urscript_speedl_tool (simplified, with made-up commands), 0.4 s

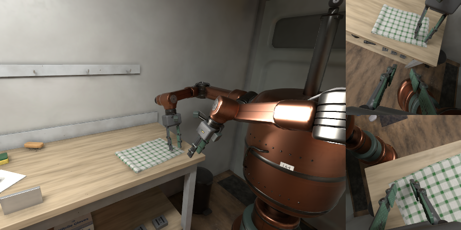R 36 506 917, 17 96 -20, -84 4 -54, 45. L 123 424 724, -28 90 33, 76 0 65, 45. Camera 558, 2 33 94, 100 -5 0

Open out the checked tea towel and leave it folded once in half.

right: speedl(in_tool([-0.004, -0.010, 0.012, 0.00, 0.01, -0.21]), a=5)
right: rq_move(171)
left: speedl(in_tool([0.000, 0.000, 0.000, 0.00, 0.00, 0.00]), a=5)
left: rq_move(171)
